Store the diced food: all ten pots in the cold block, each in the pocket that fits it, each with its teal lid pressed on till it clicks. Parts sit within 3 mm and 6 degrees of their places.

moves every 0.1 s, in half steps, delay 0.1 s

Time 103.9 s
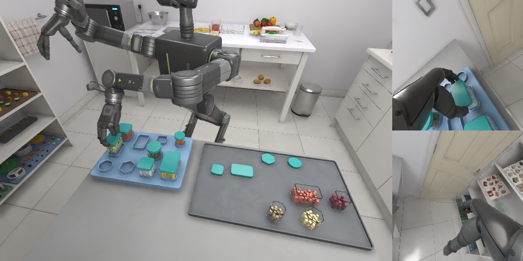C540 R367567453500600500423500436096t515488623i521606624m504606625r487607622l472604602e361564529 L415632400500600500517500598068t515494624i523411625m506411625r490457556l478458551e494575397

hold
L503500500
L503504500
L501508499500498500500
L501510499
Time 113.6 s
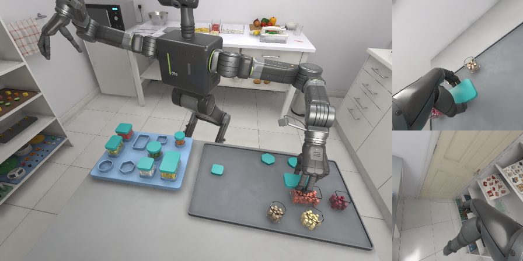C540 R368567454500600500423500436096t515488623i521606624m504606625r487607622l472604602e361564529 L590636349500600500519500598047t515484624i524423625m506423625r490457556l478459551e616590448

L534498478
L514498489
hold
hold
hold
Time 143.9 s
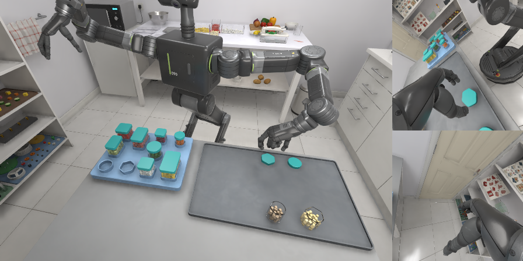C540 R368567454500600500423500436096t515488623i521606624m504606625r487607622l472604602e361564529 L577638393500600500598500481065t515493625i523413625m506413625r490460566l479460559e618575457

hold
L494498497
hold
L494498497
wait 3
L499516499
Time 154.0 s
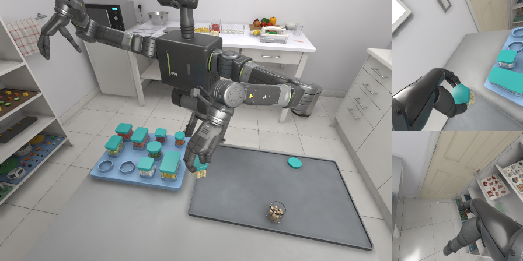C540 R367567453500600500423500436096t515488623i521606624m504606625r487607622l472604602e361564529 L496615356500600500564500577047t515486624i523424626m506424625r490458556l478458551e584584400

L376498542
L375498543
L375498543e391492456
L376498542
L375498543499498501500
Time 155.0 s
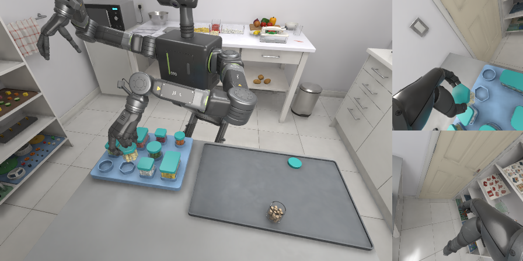C540 R367568454500600500423500436096t515488623i521606624m504606625r487607622l472604602e361564529 L436621375500600500563500578047t515486624i523424626m506424625r490458556l478458551e531586385

L471566514
L493548504
L501526501
L503508500
hold
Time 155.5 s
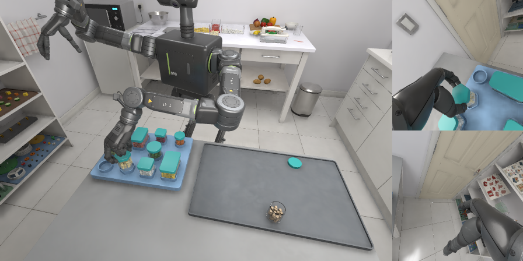C540 R367567454500600500423500436096t515488623i521606624m504606625r487607622l472604602e361564529 L432632376500600500563500578047t515486624i523424626m506424625r490458556l478458551e527592386

hold
hold
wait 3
L506496500
L508498500
hold
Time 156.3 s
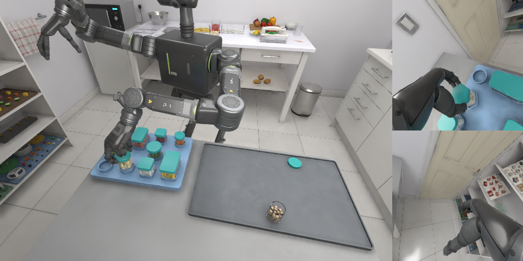C540 R367568454500600500423500436096t515488623i521606624m504606625r487607622l472604602e361564529 L433632376500600500563500577047t515486624i523424626m506424625r490458556l478458551e528592385

hold
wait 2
L501502501
L501506501
L503510500
L503510500
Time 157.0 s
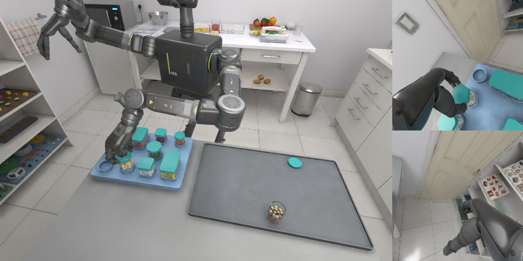C540 R367568454500600500423500436096t515488623i521606624m504606625r487607622l472604602e361564529 L433633376500600500563500577047t515486624i523424626m506424625r490458556l478458551e528592386

L503510500
L504510501501500501500
L504510501
L503508500
L501508501
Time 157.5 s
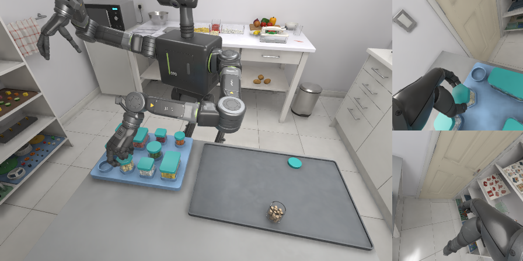C540 R367568454500600500423500436096t515488623i521606624m504606625r487607622l472604602e361564529 L433637376499600501563500577047t515486624i523424626m506424625r490458556l478458551e528594386

L501508501
hold
hold
L503500500499500499500t502475495i499513497m500511497
L503498500t500494500i500503500m500503500
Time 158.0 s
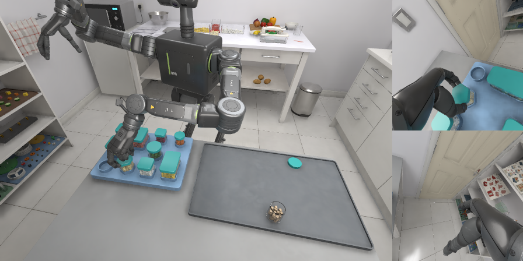C540 R367568454500600500423500436096t515488623i521606624m504606625r487607622l472604602e361564529 L433638376499600500563500578047t515486624i523424626m506424625r490458556l478458551e528595386

Lt500501500i500499500m500499500
Lt500501500i500498500m500499500
Lt500501500i500498500m500498500
L504494501t500502500i500498500m500498500
L504486501t500506500i500494500m500493500r500501502l500501501
L507472499500500500500t500507500i500491500m500491500r500503503l500501503e503480497
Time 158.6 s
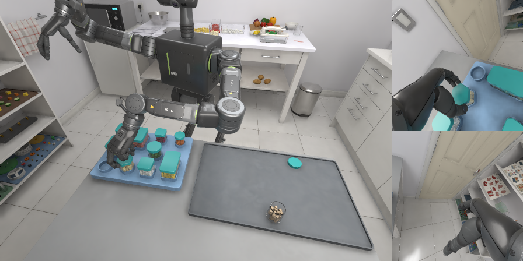C540 R367568454500600500423500436096t515488623i521606624m504606625r487607622l472604602e361564529 L433637376500600500563500578056t514490625i523420626m506419626r490458556l478459551e528594386

L524460493500502500500t500504500i500493500m500494500r500502506l500501503
L547456488500504500500r500501504l501502506
L581468480500506500500t501499500r500500503l500500503
L608486474500508500500r500500502l500500503
L626498473500510500500r500500502l500500502
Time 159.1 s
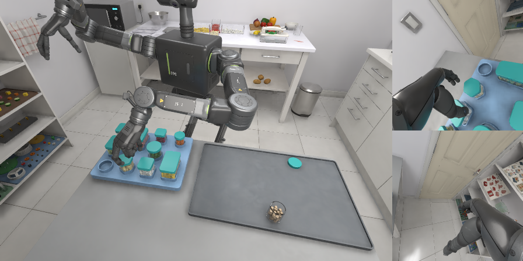C540 R367568454500600500423500436096t515488623i521606624m504606625r487607622l472604602e361564529 L447630373500600500566500575066t515494625i523413626m506413626r490460562l478460557e543591385

L631498474500512500500t500499500r500500502e635494522
L632498478501512499500r500500502e635488534
L630498483501512499500r500500502l501500501
L633498486501512499500
L633498488500512500500
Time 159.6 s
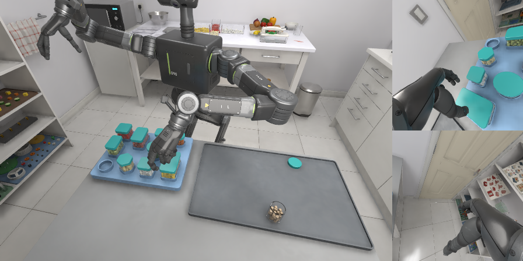C540 R367567454500600500423500436096t515488623i521606624m504606625r487607622l472604602e361564529 L480630367500600500573500568065t515493625i523413626m506413626r490460565l479461559e576589395

L632498493501510501500
L630498497501510501500
L632498498501512499500
L629498501501512499500
L629498504501512499500
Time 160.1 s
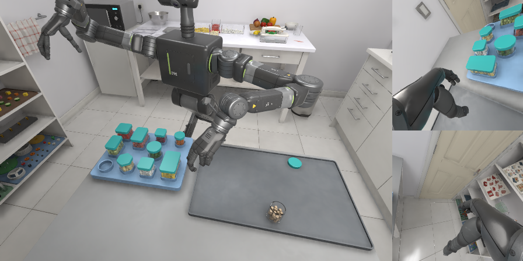C540 R367567454500600500423500436096t515488623i521606624m504606625r487607622l472604602e361564529 L512630367500600500580500560065t515493625i523413626m506413626r490460566l479461559e601585416

L630500508500510500500
L628500512500512500500e555482597
L628500515500512500500e543488594
L626498518500512500500e535488591
L628500521501512499500e528488587
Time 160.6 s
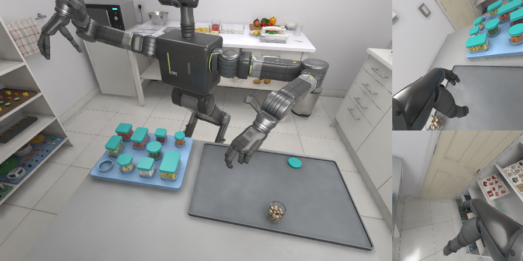C540 R367567454500600500423500436096t515488623i521606624m504606625r487607622l472604602e361564529 L544630370499600500585501553065t515493625i523413626m506413626r490460566l479461559e615580441

L630498525501512499500
L627498528501512499500
L625498532500512497500
L625500535501512499500
L625504538500512500500
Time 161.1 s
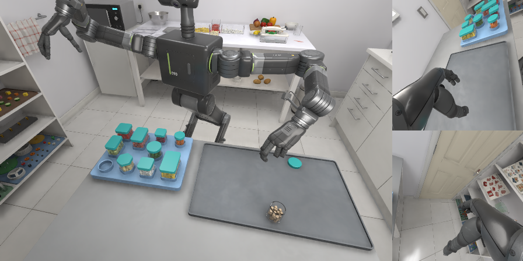C540 R368567454500600500423500436096t515488623i521606624m504606625r487607622l472604602e361564529 L576630378500600500590500544065t515493625i523413626m506413626r490460566l479461559e618579459

L622510540500512500500
L610526539501510499500e502516537
L591540534501508499500
L562540524501506499500
L531526512
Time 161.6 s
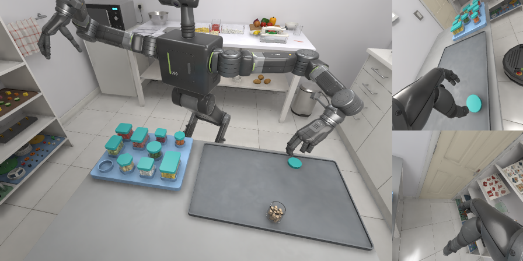C540 R368567454500600500423500436096t515488623i521606624m504606625r487607622l472604602e361564529 L602637387499600500593501537065t515493625i523413626m506413626r490460566l479461559e619582468

L508510503500502497500
L503502500
hold
hold
hold
hold
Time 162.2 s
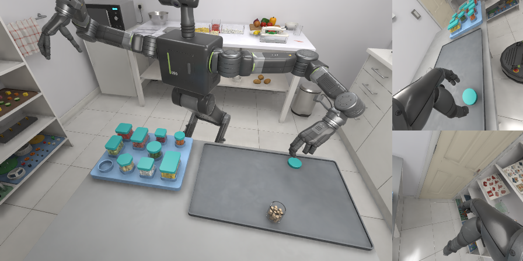C540 R368567454500600500423500436096t515488623i521606624m504606625r487607622l472604602e361564529 L604638388500600500593500536065t515493625i523413626m506413626r490460566l479461559e619583468

L496498499
L493498498
L492498497
hold
hold
hold
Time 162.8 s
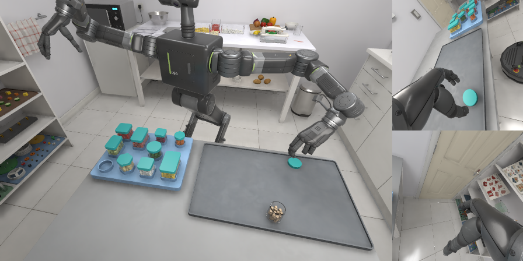C540 R368567454500600500423500436096t515488623i521606624m504606625r487607622l472604602e361564529 L603638387500600500593500536065t515493625i523413626m506413626r490460566l479461559e619582468

L497516500
L497536500
L497554497
L497560497
L499552499
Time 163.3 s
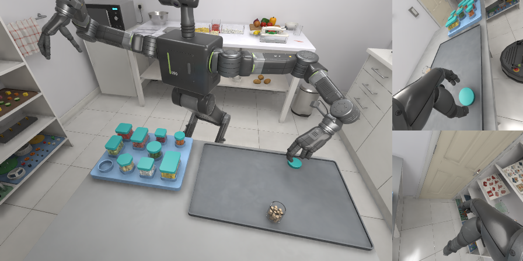C540 R368567454500600500423500436096t515488623i521606624m504606625r487607622l472604602e361564529 L603648387500600500593500536065t515493625i523413626m506413626r490460566l479461559e619585467

L497540500
L499526501
L497514500
L499504499
hold
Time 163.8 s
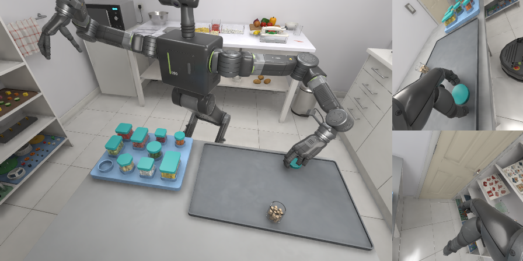C540 R368567454500600500423500436096t515488623i521606624m504606625r487607622l472604602e361564529 L603654387500600500593500536065t515493625i523413626m506413625r490460566l479461559e619586466

Lm501500500
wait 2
L497500500t500496500i500504500m500505500
hold
Lt500496500i500504500m500505500
Lt500496500i500504500m500505500
Li500504500m500505500
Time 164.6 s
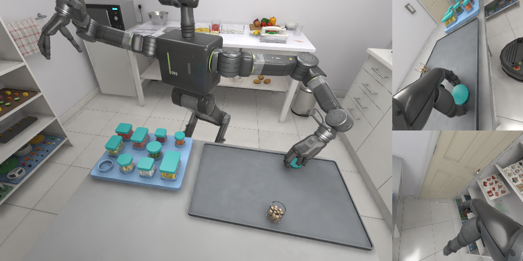C540 R368567454500600500423500436096t515488623i521606624m504606625r487607622l472604602e361564529 L603654387500600500593500536056t515489625i523418626m506417625r490460566l479461559e619586466

Lt500496500i500504500m500505500
Lt500496500i500505500m500505500
Lt500496500i500505500m500505500
Lt500501500i500505500m500505500
Lt500493499i500503499m500503499
Lt501479496i499509498m500509497r500499498l500500498
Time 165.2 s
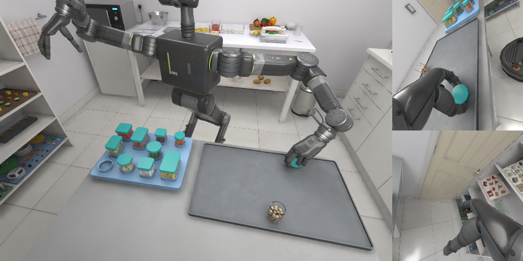C540 R367567454500600500423500436096t515488623i521606624m504606625r487607622l472604602e361564529 L603654387500600500593500536049t515487625i523423626m506422626r490460566l479461559e619586466

Lt503465491i499514497m499514496r500500497
L499492499t503464490i499517497m499516496l500500497
L497482497t503464489i498519496m499518495r500500497
L492458491r500500497l501500498
L485430481l501499498
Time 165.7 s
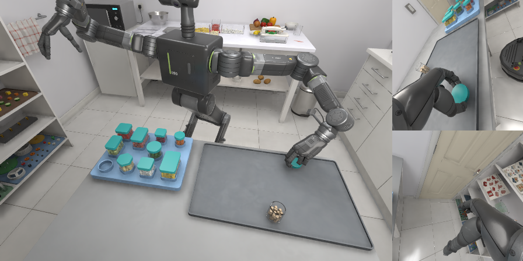C540 R368567454500600500423500436096t515488623i521606624m504606625r487607622l472604602e361564529 L603652387500600500593500536045t515483624i524423625m505423625r490460562l479460556e619585466

L470418460r500500497l501499498
L450428431
L431450405i498520496r500499497l500500498
L424476392
L421492387r499499498l500500498
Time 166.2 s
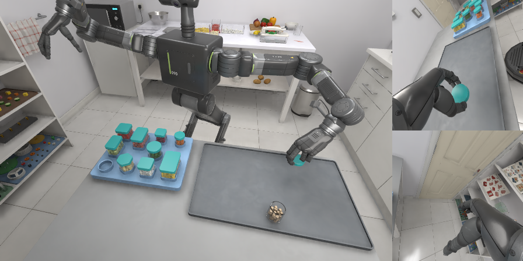C540 R368567454500600500423500436096t515488623i521606624m504606625r487607622l472604602e361564529 L592637372500600500593500536044t516483624i523423625m505423625r491459558l479460553e617582451

L421498387
L420498388
L420498388t502465489r500498499l500499499
L423498394
L432498407
